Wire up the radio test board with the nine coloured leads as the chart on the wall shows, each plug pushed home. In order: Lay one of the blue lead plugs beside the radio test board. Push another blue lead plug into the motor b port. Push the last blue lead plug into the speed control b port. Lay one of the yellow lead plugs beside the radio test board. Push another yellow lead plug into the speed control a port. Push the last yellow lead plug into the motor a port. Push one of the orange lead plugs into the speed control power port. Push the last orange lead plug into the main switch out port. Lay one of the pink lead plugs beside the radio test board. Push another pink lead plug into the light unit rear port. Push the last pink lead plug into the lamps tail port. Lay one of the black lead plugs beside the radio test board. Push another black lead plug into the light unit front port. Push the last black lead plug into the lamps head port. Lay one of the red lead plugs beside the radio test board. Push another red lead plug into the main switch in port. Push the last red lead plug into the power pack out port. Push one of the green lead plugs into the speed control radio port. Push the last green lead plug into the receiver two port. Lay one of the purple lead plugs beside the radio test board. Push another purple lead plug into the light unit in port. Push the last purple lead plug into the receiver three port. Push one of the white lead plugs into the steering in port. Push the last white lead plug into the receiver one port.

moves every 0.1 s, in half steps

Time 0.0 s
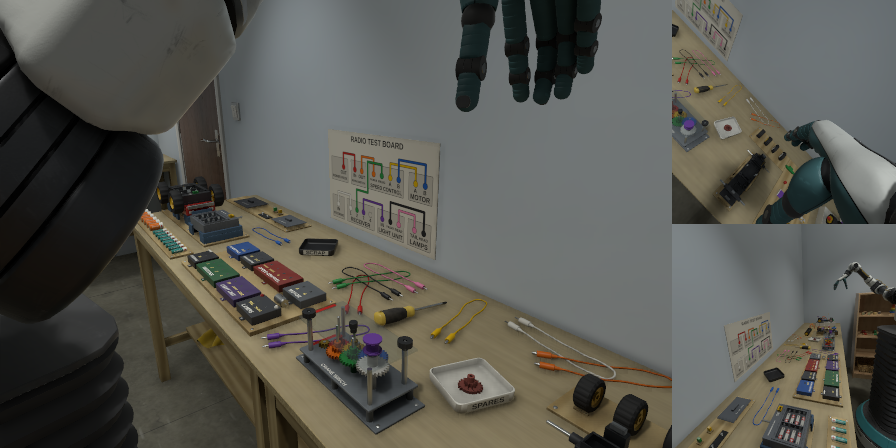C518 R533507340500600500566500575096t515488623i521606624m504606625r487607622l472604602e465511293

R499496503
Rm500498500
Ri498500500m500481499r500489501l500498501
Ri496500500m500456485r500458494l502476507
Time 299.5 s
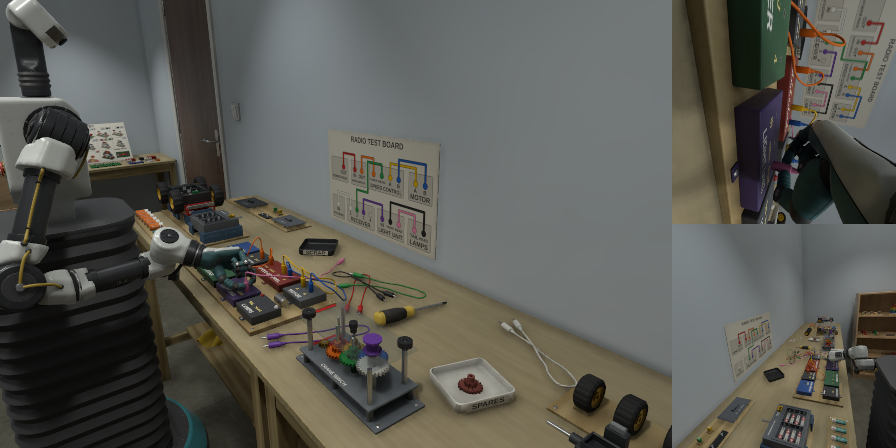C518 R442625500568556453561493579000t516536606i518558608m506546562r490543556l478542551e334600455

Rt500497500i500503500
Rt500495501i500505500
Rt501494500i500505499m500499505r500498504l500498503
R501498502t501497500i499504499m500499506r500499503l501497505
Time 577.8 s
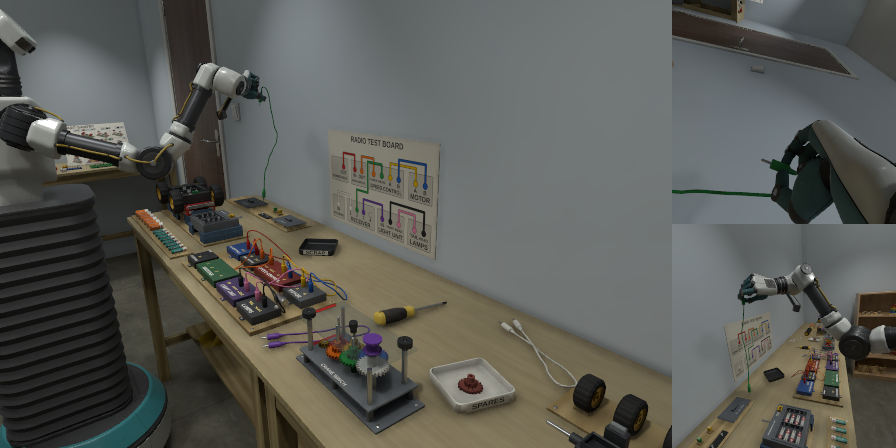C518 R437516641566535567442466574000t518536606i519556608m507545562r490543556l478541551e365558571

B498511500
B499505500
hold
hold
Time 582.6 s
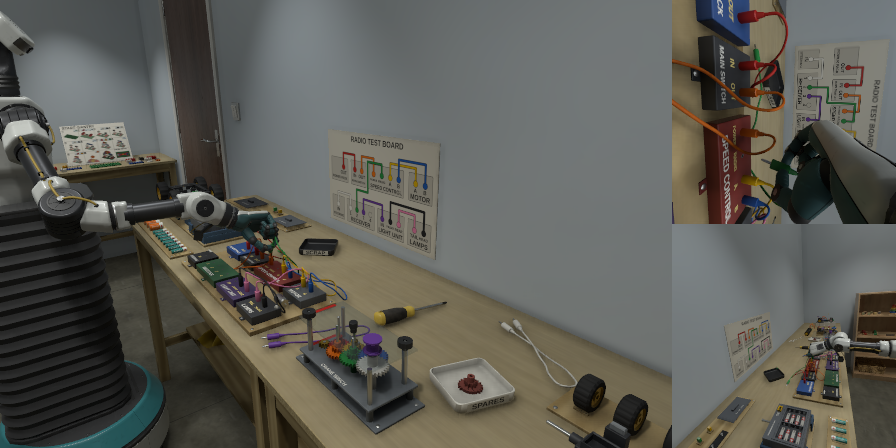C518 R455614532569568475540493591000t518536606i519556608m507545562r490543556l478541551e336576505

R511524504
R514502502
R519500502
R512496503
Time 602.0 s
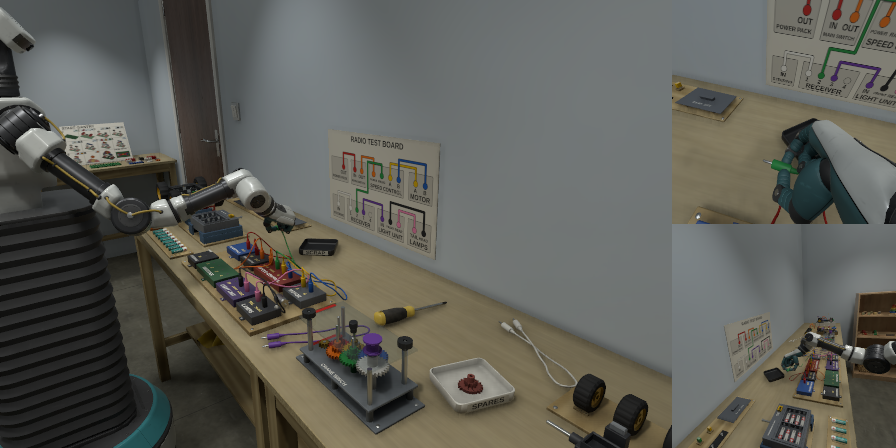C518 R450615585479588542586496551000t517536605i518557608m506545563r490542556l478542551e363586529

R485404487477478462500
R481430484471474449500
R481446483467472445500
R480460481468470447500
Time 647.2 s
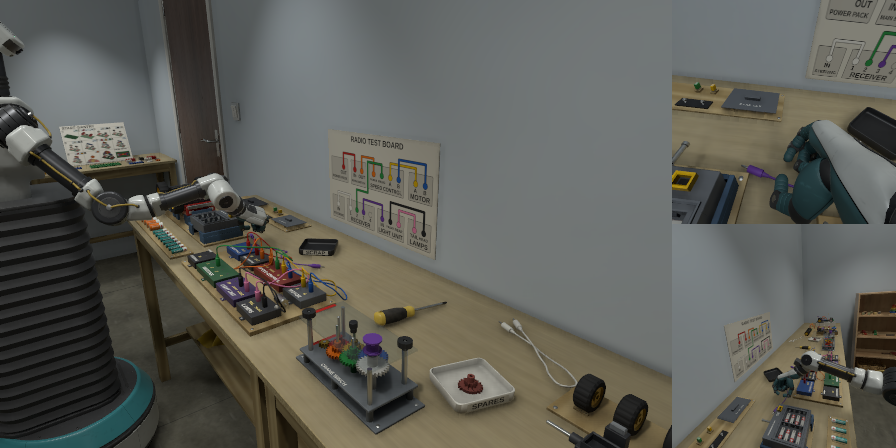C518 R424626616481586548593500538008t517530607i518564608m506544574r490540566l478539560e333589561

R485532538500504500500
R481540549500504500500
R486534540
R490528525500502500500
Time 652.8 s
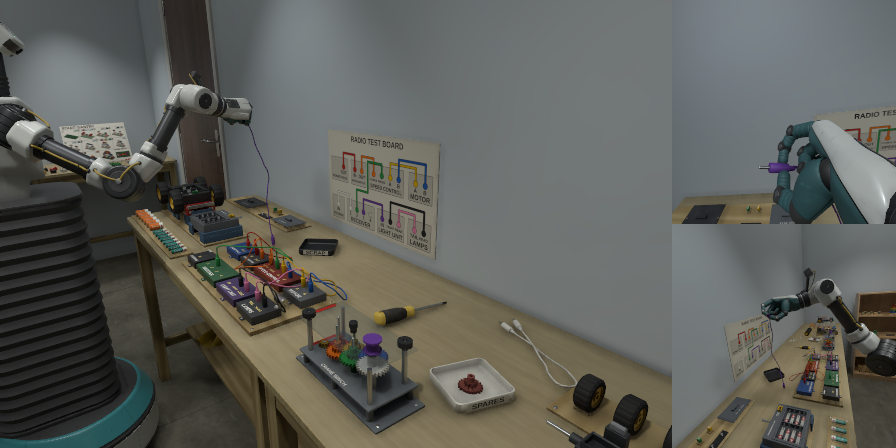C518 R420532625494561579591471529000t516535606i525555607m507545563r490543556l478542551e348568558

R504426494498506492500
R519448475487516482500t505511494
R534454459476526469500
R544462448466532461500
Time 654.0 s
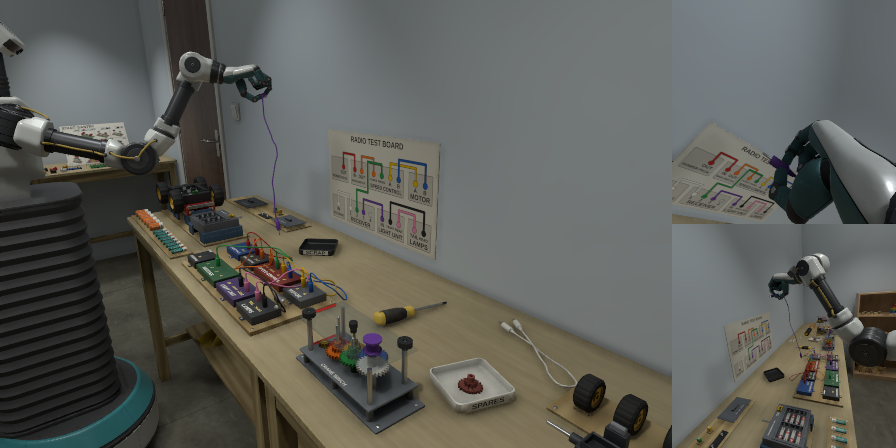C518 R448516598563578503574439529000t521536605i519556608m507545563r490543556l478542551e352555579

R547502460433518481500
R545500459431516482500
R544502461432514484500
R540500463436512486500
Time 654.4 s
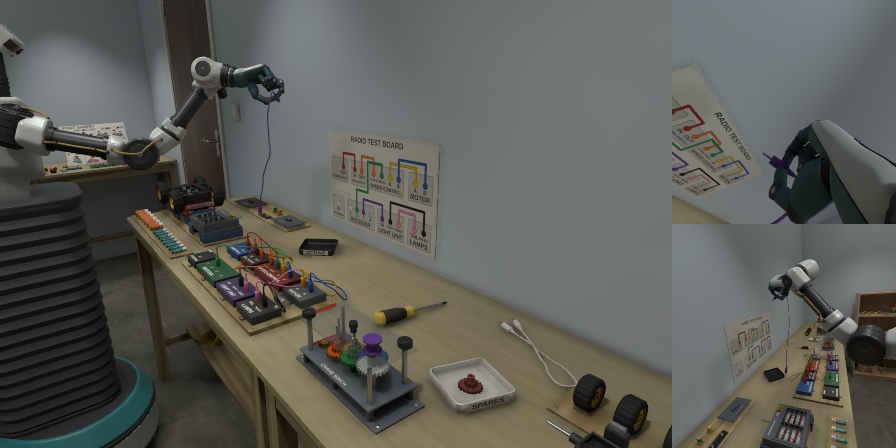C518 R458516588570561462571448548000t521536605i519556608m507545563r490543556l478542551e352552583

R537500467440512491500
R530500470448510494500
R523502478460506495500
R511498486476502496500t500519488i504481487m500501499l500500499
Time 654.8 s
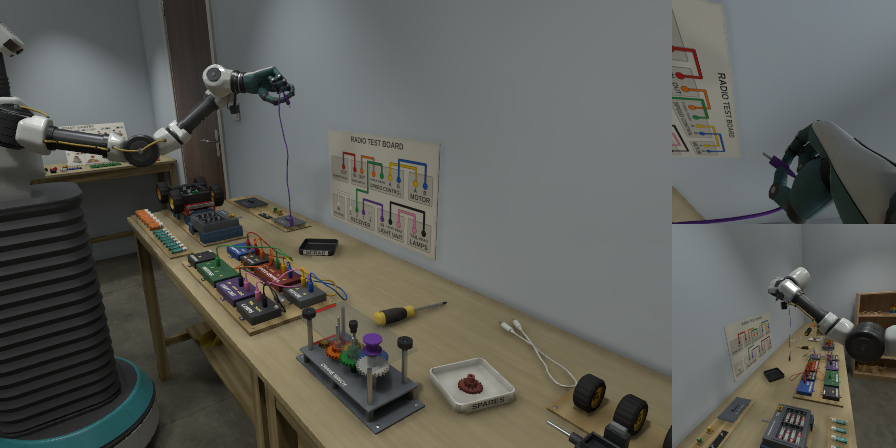C518 R464516582569541440573463558000t521536605i519556608m507545563r490543556l478542551e352550583

Rt499514491i503485490m500501498r500501499l500501499
Rt499510494i503489493
Rt499509495i502489493
Rm500500501l500499500
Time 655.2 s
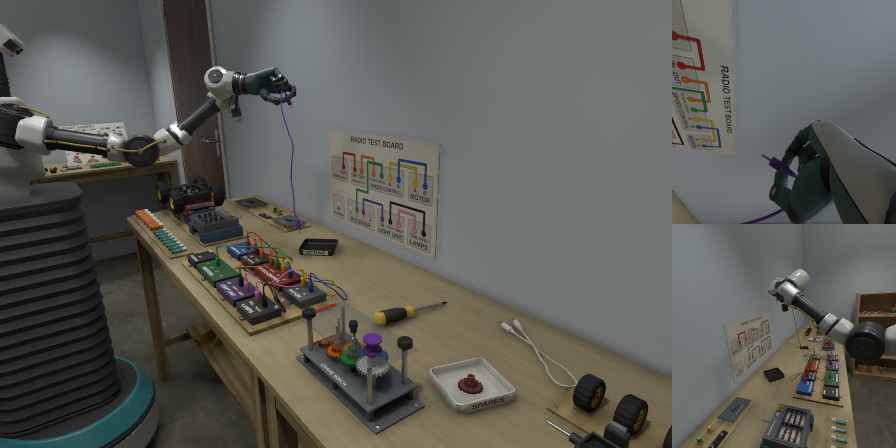C518 R466516580569536437572466560000t520535605i519556608m507546561r490544555l478543550e352550583

hold
Rr500499501l501499501
hold
hold
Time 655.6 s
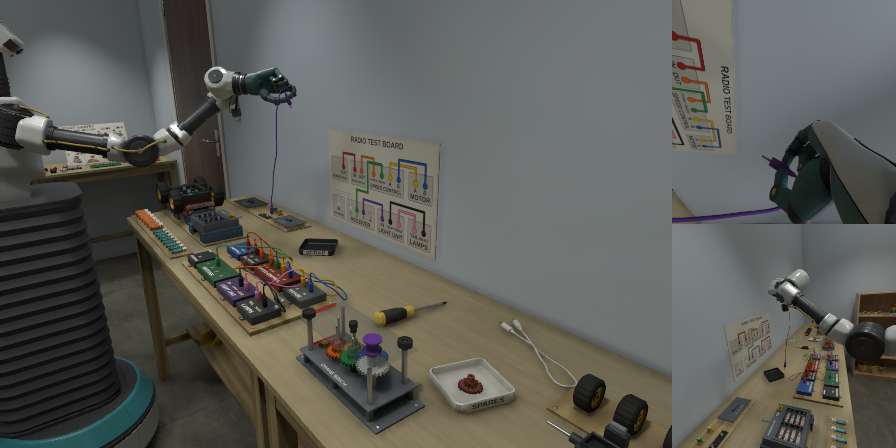C518 R466516580569536437572466560001t520535606i519556608m507546562r490543556l478542551e352550583

B501499500
B505493500
B512483500
B521471500
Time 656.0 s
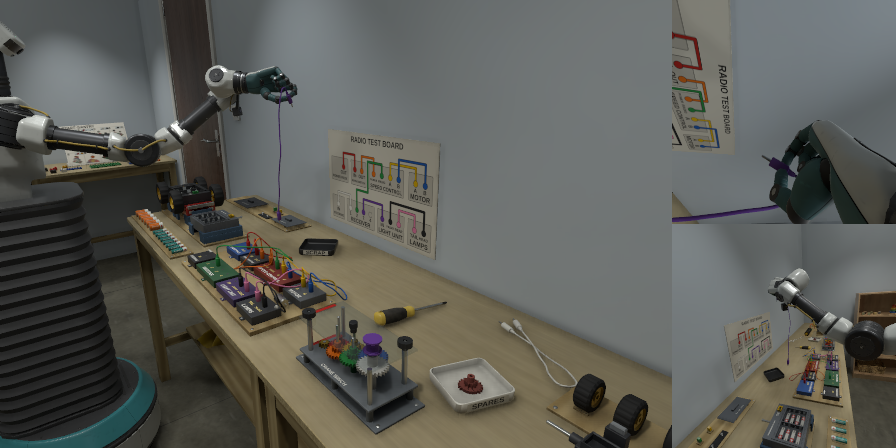C518 R468515580569536437572466560001t520535606i519556608m507546562r490543556l478542551e356550581

B528462500
B533454500
B536450501
B538448501
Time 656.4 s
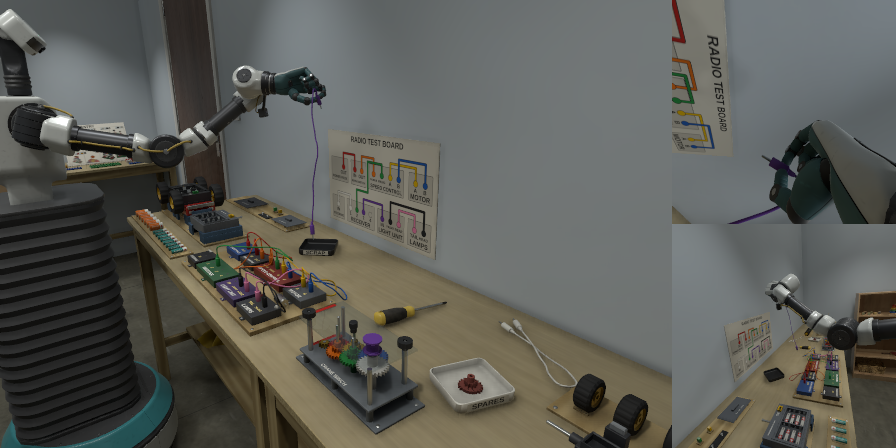C518 R491517572569536438572466560001t520535606i519556608m507546562r490543556l478542551e378550574

B537449500
Rt498510495 B534453500
B530458500
B525465500
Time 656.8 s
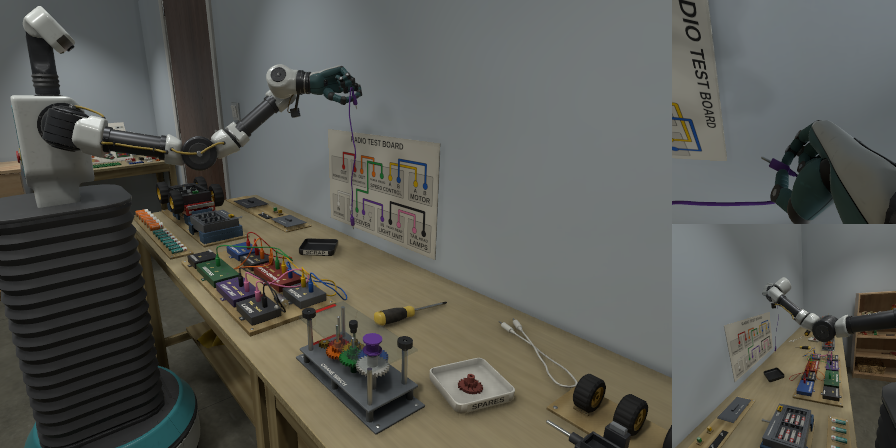C518 R515517564569536438572466560001t518535606i519556608m507546562r490543556l478542551e401551566

B519474500
B511486500
hold
hold
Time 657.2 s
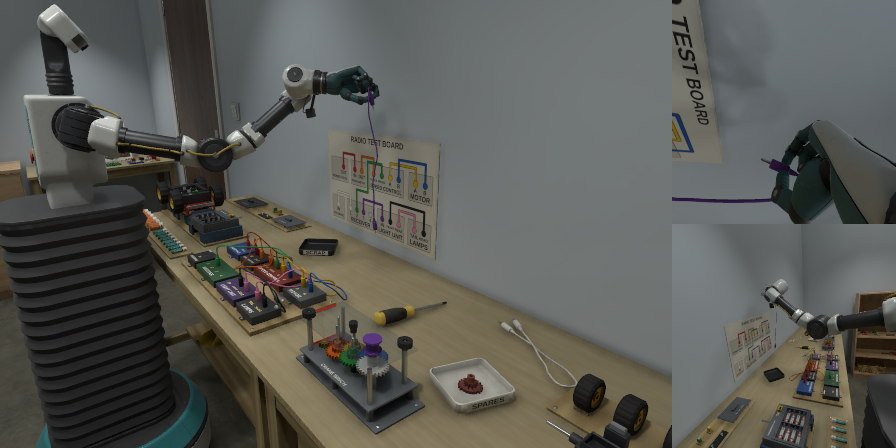C518 R524517561569537438572466560001t518535606i519556608m507546562r490543556l478542551e410551564

hold
hold
hold
hold
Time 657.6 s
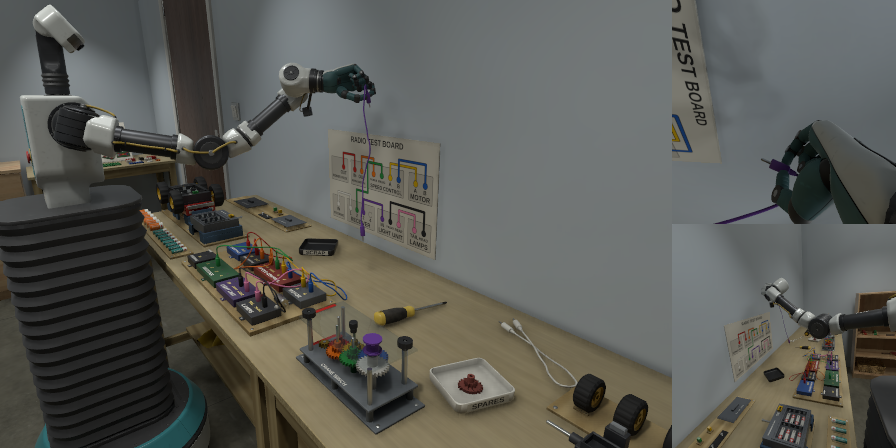C518 R523516561569536438572466560001t518535606i519556608m507546562r490543556l478542551e409550563

hold
hold
hold
hold
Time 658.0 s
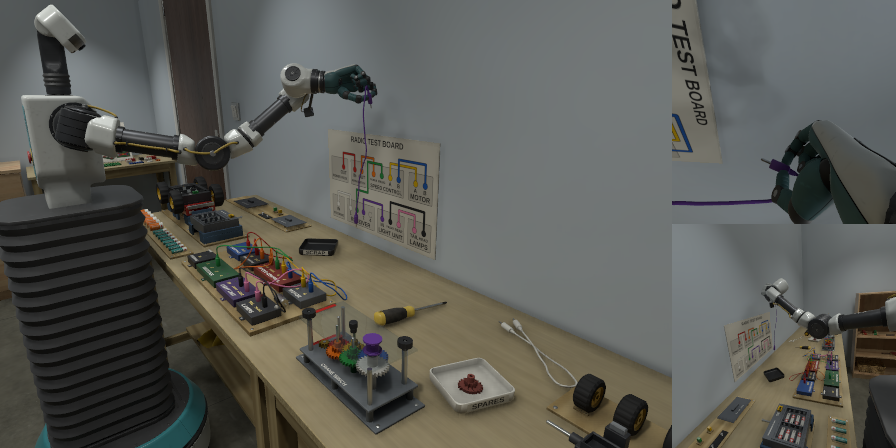C518 R523516561569536438572466560001t518535606i519556608m507546562r490543556l478542551e410550563

hold
hold
hold
hold
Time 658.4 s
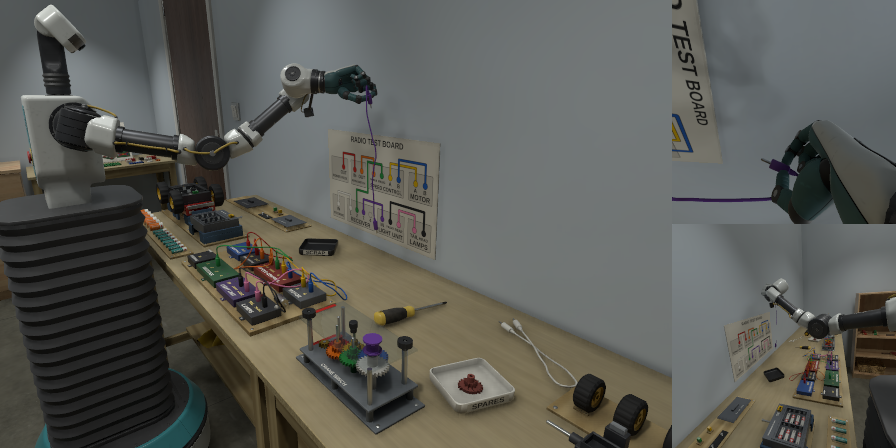C518 R523516561569536438572466560001t518535606i519556608m507546562r490543556l478542551e410550563

hold
hold
R494526496503500512500
R491560491507502523500
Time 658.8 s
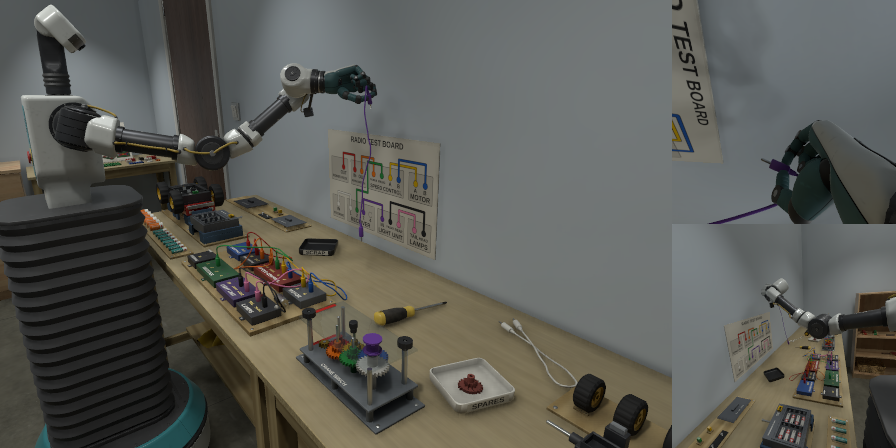C518 R523516561569537438572466560001t518535606i519556608m507546562r490543556l478542551e410551563

R488594484510502535500
R483612479511502541500
R474618473511506541500
R462616467511512537500t501513493i503487491
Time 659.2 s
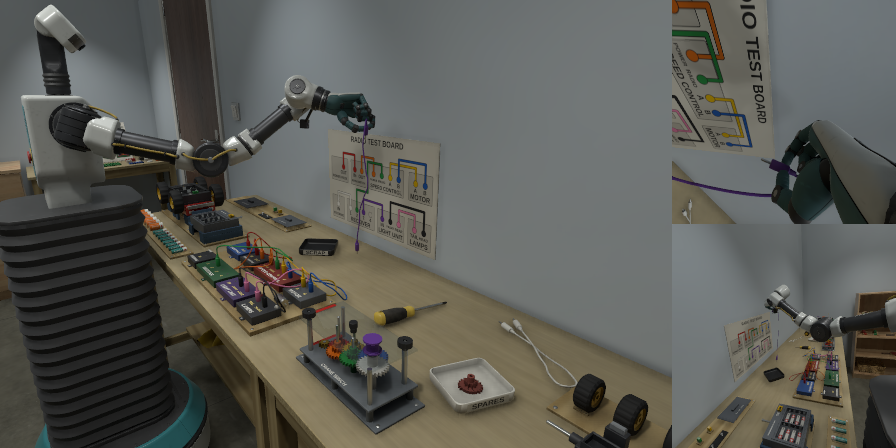C518 R520540557554559440581484557001t518535606i519556608m507546562r490543556l478542551e409556559

R448612461509518529500t501515492i503485490
R436608455507524523500
R428600450503528516500
R421594447503532510500t502518490i503483488
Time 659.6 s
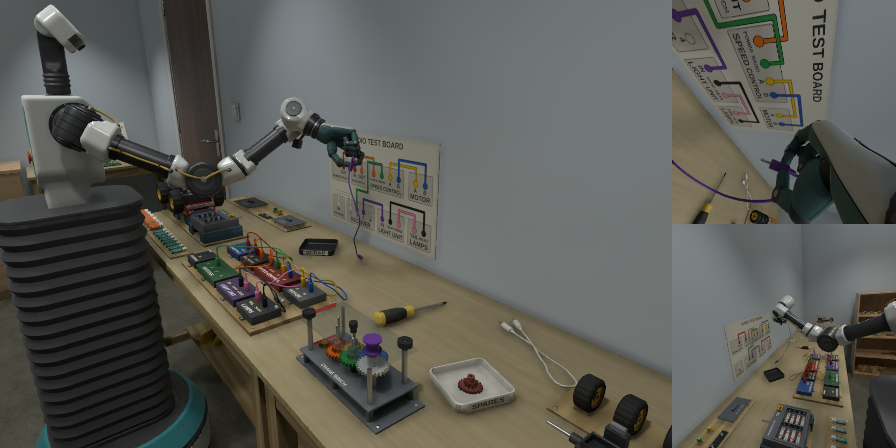C518 R508563548534569437590495543001t518535606i519556607m507546562r490543556l478542551e404569552

R420586449500532504500t503520488i504481486
R423572450498530501500t503522486i504479484
R416570449498530496500t503523485i505478483
R407570445499528494500
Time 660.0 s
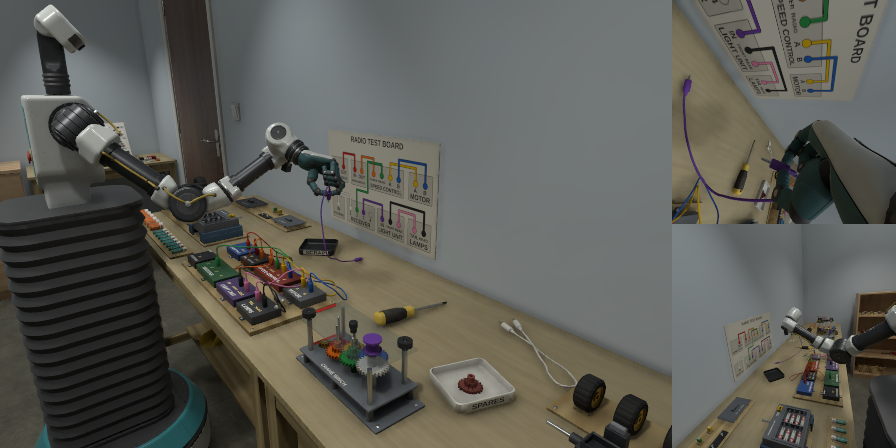C518 R491580537520570431597496524000t518536606i519556607m507546562r490543556l478542551e394585541

R395568444499526494500
R391558444499522494500
R394542449500514496500
R400526457499506498500
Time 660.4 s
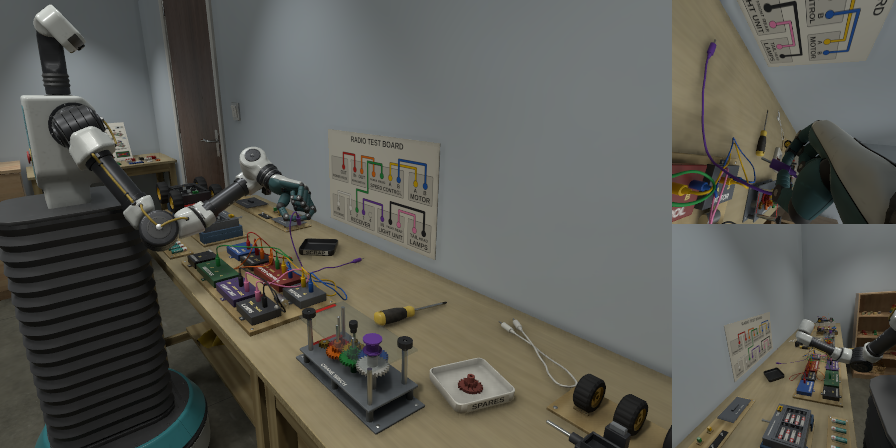C518 R470593526513569429599492509000t518536606i519556607m507546562r490543556l478542551e379595522

R393526462
R383536465499498503500
R380552471498496505500
R383564478500496504500
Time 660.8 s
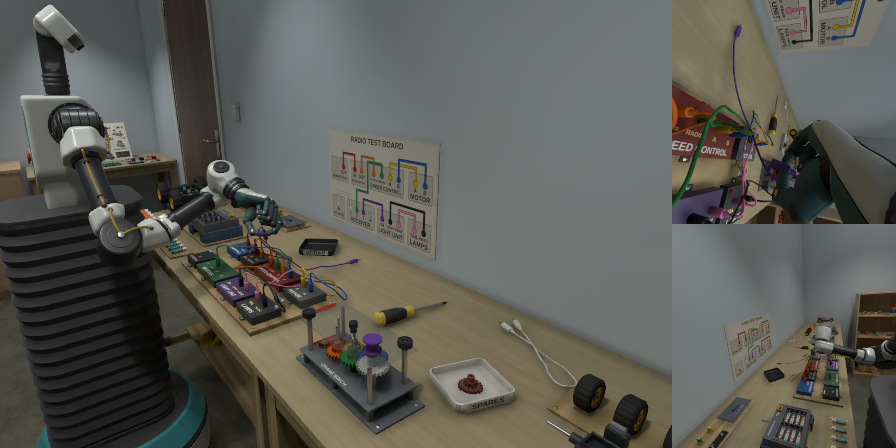C518 R448601518513568428599492511000t518536606i519556607m507546562r490543556l478542551e363594499

R399570488
R419566492
R441558493t503521487i505479484
R460544490t502517490i504483487r500501499l500501499
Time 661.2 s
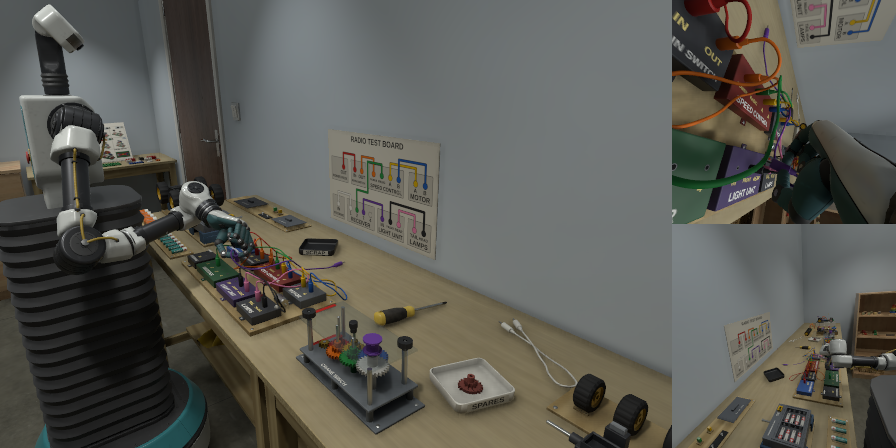C518 R431614516513569429599493511000t518536606i519556607m507546562r490543556l478542551e346594492

R478526491t501512493i503486491m500500499r500501498
R495510494t501509495i502489493
R506500490498500501500r499500500
R512498488m500500501r500500501
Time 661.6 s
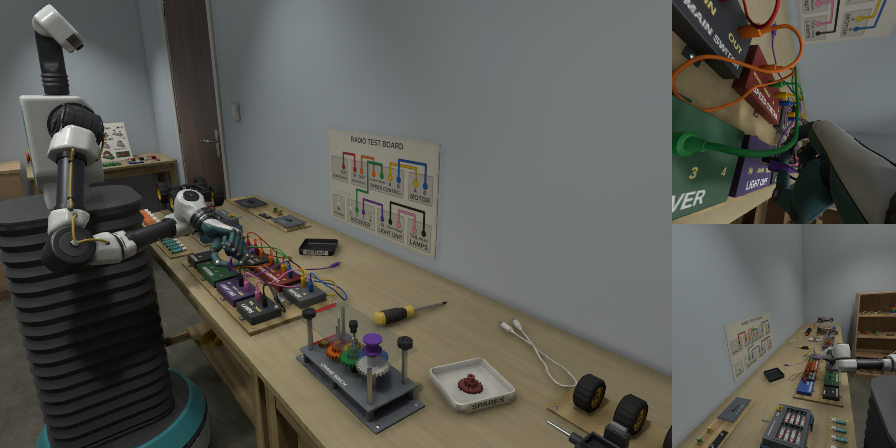C518 R429618513513569428599493511001t517535606i524555607m507546561r490544555l478543550e343593489

R508498489
hold
Rt504511495r500499500l501499501
hold
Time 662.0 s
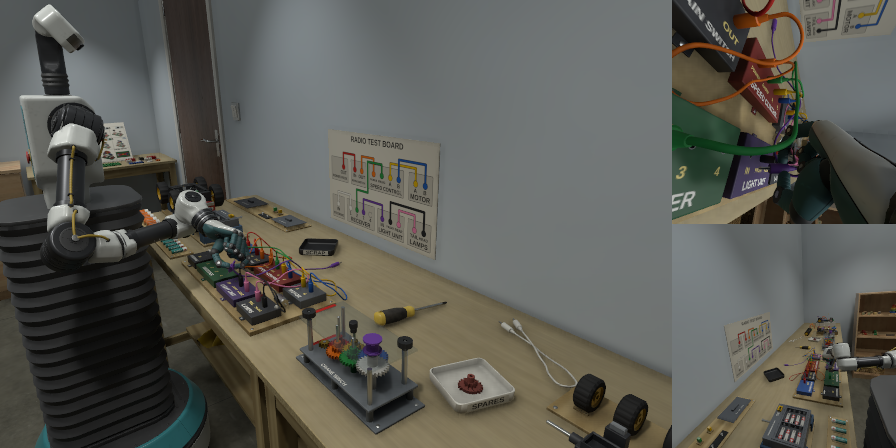C518 R430618512512568428599494511000t516535606i525554607m507546562r490544555l478542550e345590486

hold
hold
R502498504
R503500505t505511494
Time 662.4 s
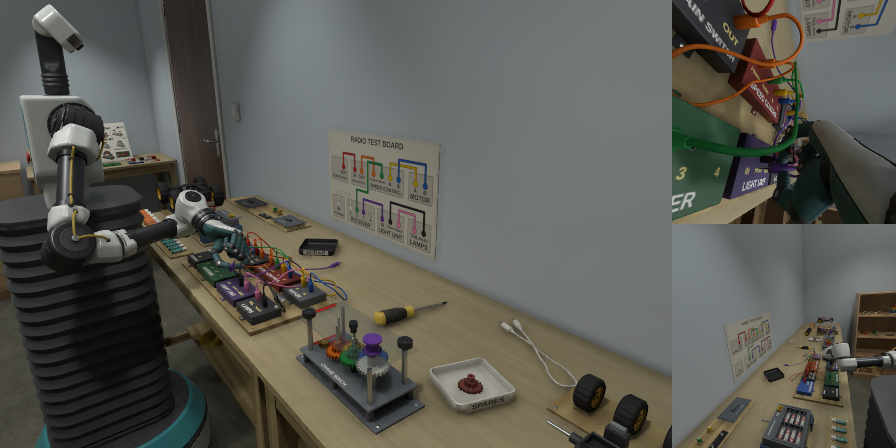C518 R430618512512568428599494511000t516535606i525554607m507546562r490543556l478542551e345590486

R503500505
hold
hold
Ri496489493
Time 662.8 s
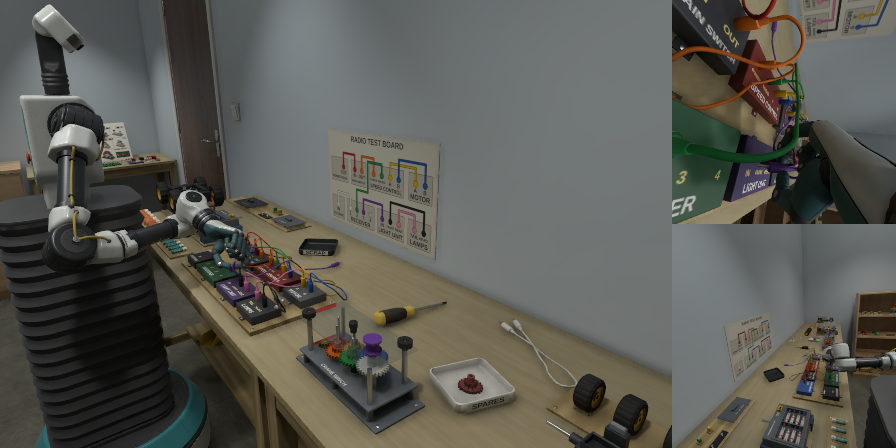C518 R430618512512569428599494511000t518535606i525555607m507546562r490543556l478542551e344591487

hold
R505490506
R519470516t504512494i500490494
R532452529500496500500
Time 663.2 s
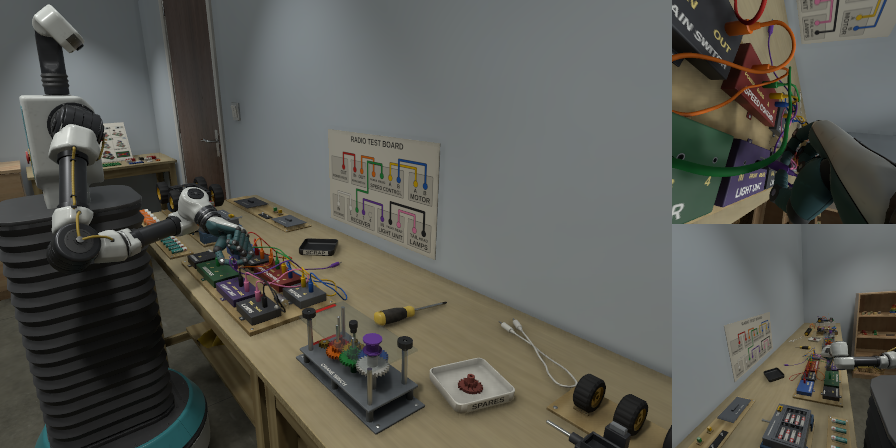C518 R433615514513569428599494511001t520535606i521556608m507546562r490543556l478542551e346592489

R539444545500486504500
R540446561501474506500t501511494i499489492
R540452579500456509500
R536462589500442509500
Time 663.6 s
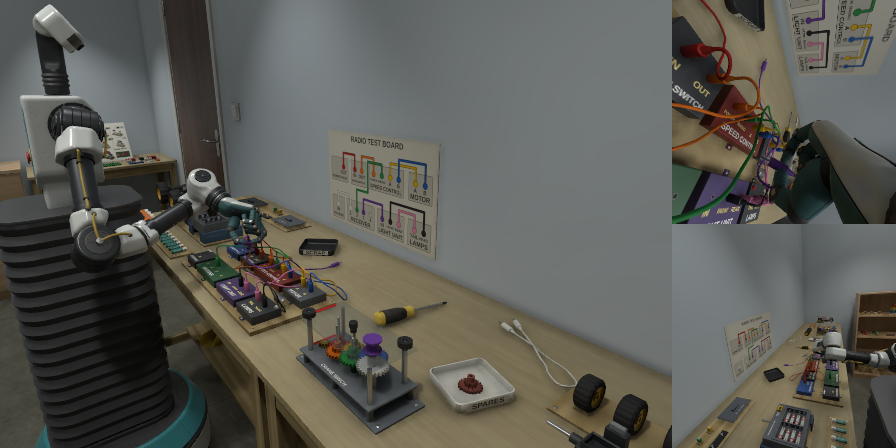C518 R441605526525569432594499533001t521535605i520556608m507546562r490543556l478542551e354595496

R533468593501436506500t502513494i501488492
R531472592501434502500t502516492i502485490
R528474591501434497500t502518490i503484489
R526476587501436493500t501520488i504482487
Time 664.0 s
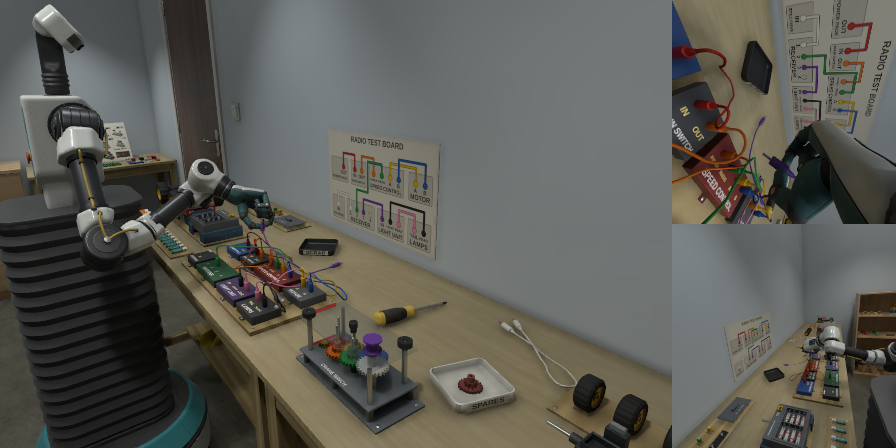C518 R448601543548570447575500567000t522535606i519556607m507546562r490543556l478542551e358596499

R524480584502440490500t501522486i505480485
R522482574501448488500t501523485i505479484
R519486562503458488500
R514490547503468488500
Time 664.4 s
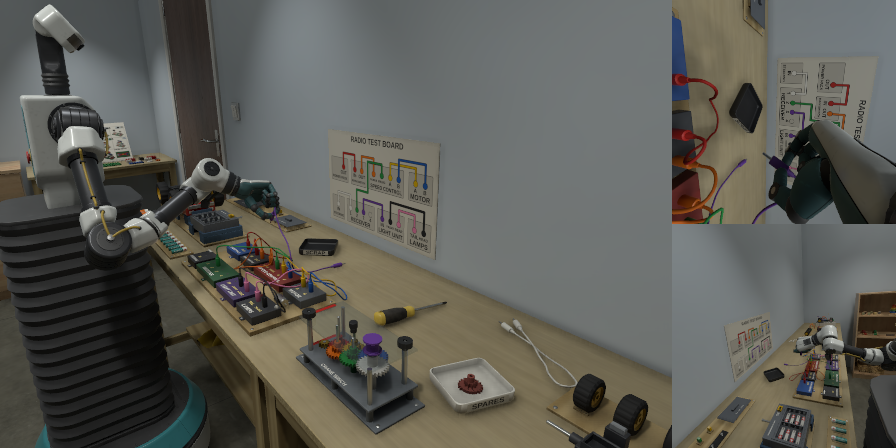C518 R454597559570565470543494590000t521536605i519556608m507546562r490543556l478542551e360595499

R506494526
Rt501522486
R499496503t500518490i504483488r500501499l500501500
Rt500513493i503486491m500500498l500501499
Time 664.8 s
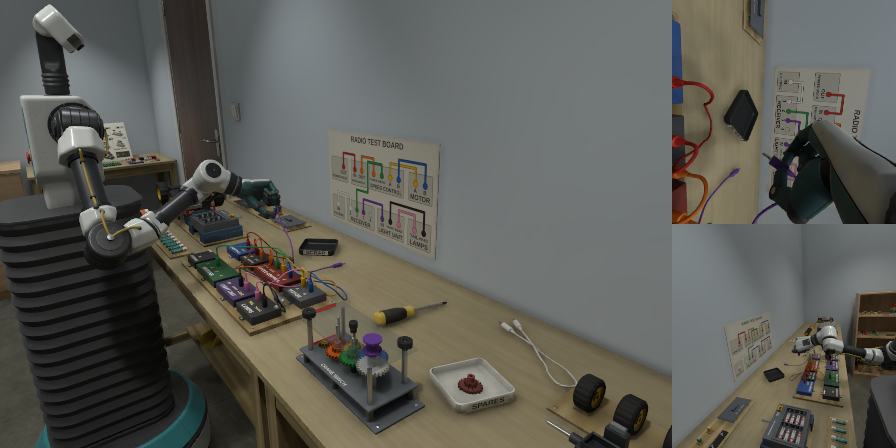C518 R454596561573563474539493592000t521536606i519556608m507546562r490544555l478542550e360594498

R499498503t499509495i502490493m500500499
hold
Rm500500501l500500501
hold
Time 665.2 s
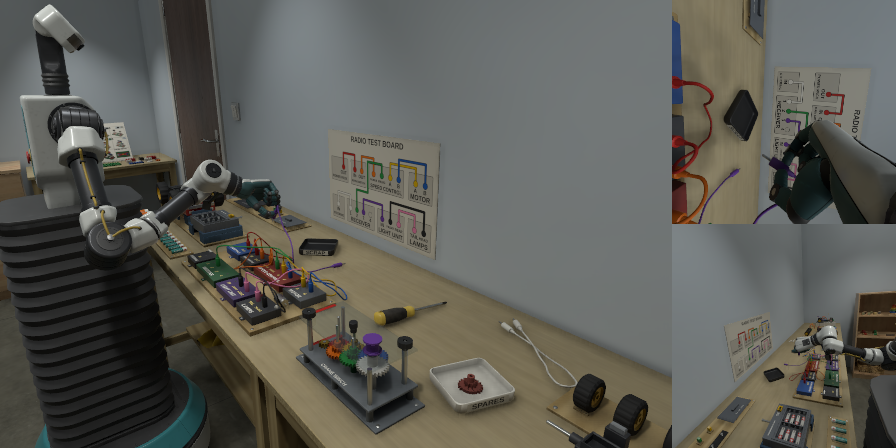C518 R455596561573563474539493592001t520535606i519556607m507546562r490544555l478542550e360595498

B495498500
B487494500
B478490500
B470486499
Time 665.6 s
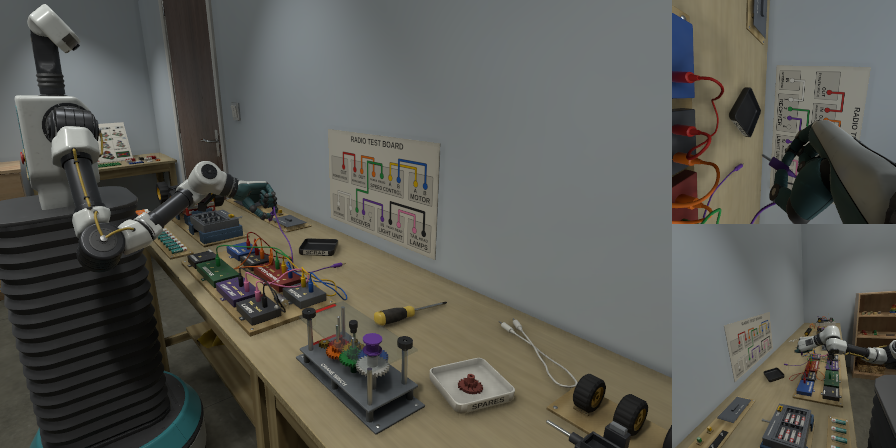C518 R451597556573564474539493592001t520535606i519556607m507546562r490544555l478542551e358594493

B463483499
R497496499500498500500 B458480499
B456479499
Rr500499501 B455479499
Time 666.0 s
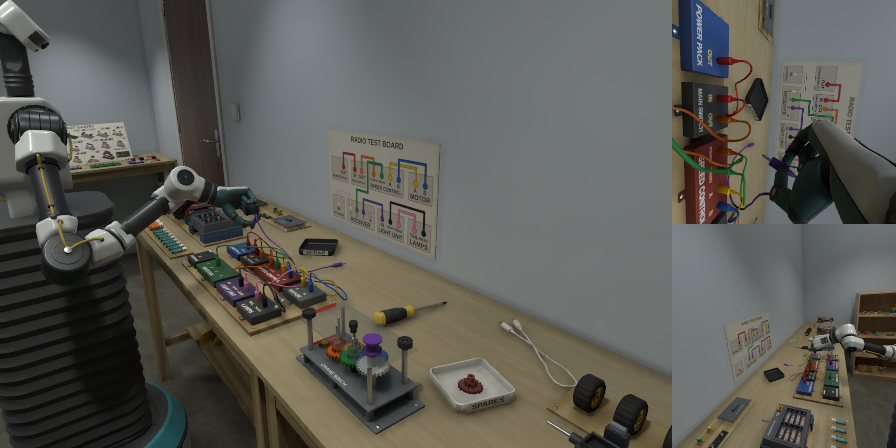C518 R441597537573564474539493592001t520535606i519556607m507546562r490544555l478542551e348594476

B455479499
B458480499
B463483499
B470486499
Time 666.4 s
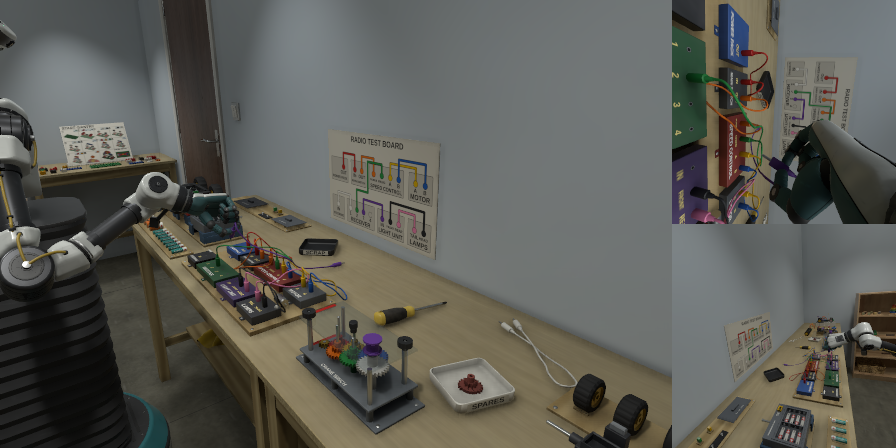C518 R431596520573564474539493592001t520535606i519556607m507546562r490543556l478542551e338594460

B478490500
B487494500
hold
hold
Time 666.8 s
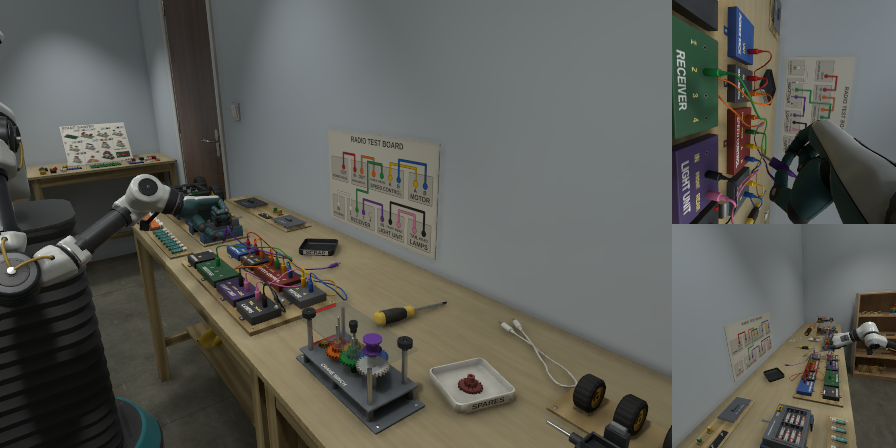C518 R429596516573564474539493592001t520535606i519556607m507546562r490543556l478542551e335595454

Rt498510495i502489493
hold
hold
hold
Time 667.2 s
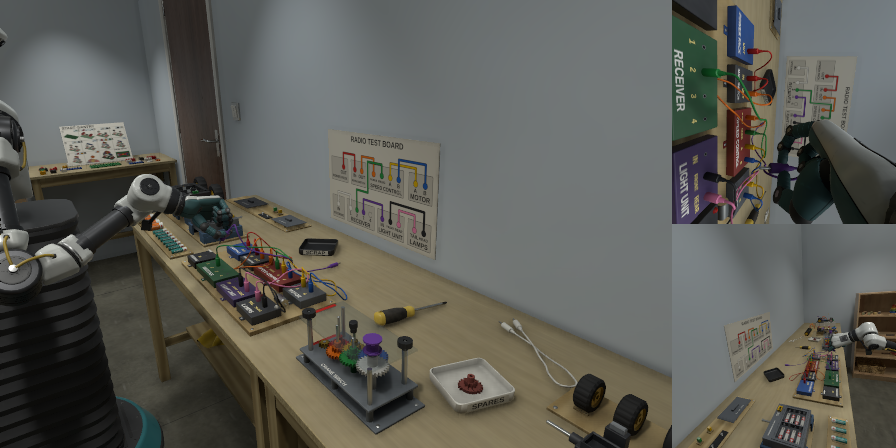C518 R429596516573564474539493592000t516535606i525555607m507546562r490543556l478542551e335594454

R496496502t504510495
hold
hold
hold
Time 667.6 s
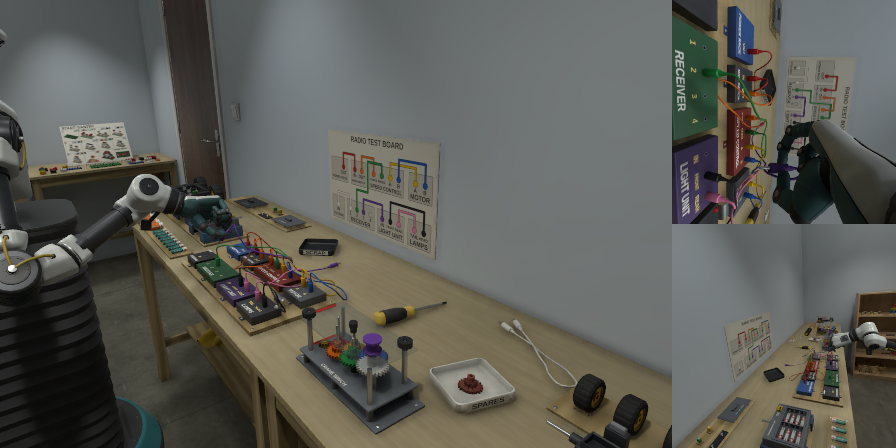C518 R429596516573564474539493592000t516535606i525555607m507546562r490543556l478542551e335594453

R499522503
R501550502t504511494i496490493
R504578503
R506586504
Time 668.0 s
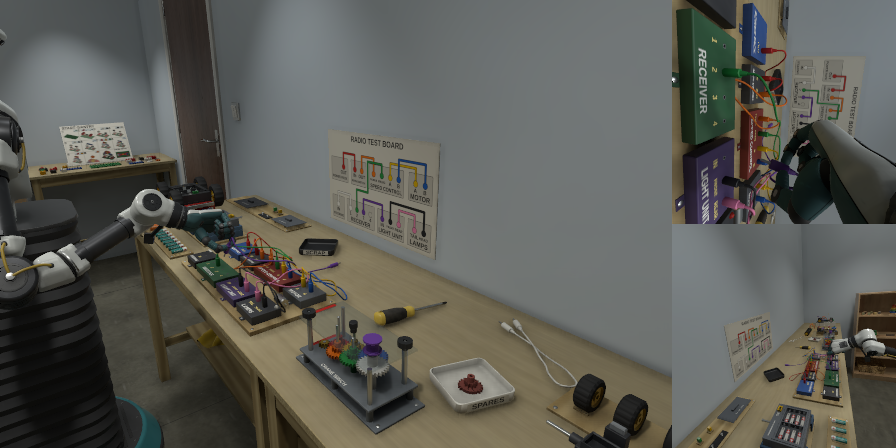C518 R430608516572564474539493592001t519535606i519556607m507546562r490543556l478542551e330598457

R509574505t503511494i500490494
R512548503
R512522503
R512508501
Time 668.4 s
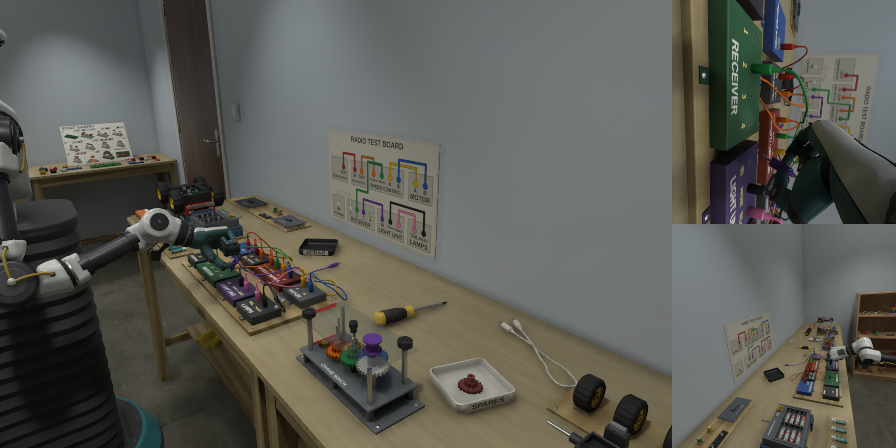C518 R432617517573564474539493592001t520535606i519556607m507546562r490543556l478542551e326602463

R514500502
R519500502
R514498502
hold
